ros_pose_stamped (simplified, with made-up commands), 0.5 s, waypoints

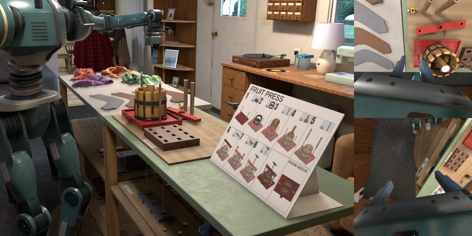R 381 -249 520, 0 0 -100, 0 100 0, 110. L 275 513 264, -1 0 -100, 63 -78 0, 38. Base. Camera 1194 -1125 519, -42 86 -28, 90 44 1
right_pose: {position: {x: 0.3814, y: -0.2495, z: 0.5200}, orientation: {x: 0.000, y: 1.000, z: 0.000, w: 0.000}}
right_gripper: {position: 0.1100}
left_pose: {position: {x: 0.2750, y: 0.5129, z: 0.2639}, orientation: {x: -0.942, y: -0.334, z: 0.003, w: 0.001}}
left_gripper: {position: 0.0384}
base: {forward: 0.0000, left: 0.0000, turn_left: 0.000}

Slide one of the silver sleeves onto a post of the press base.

right_pose: {position: {x: 0.3815, y: -0.2496, z: 0.5199}, orientation: {x: 0.000, y: 1.000, z: 0.000, w: 0.000}}
left_pose: {position: {x: 0.3464, y: 0.5609, z: 0.2521}, orientation: {x: -0.955, y: -0.295, z: 0.001, w: 0.000}}
left_gripper: {position: 0.0357}
base: {forward: 0.0002, left: -0.0002, turn_left: 0.000}
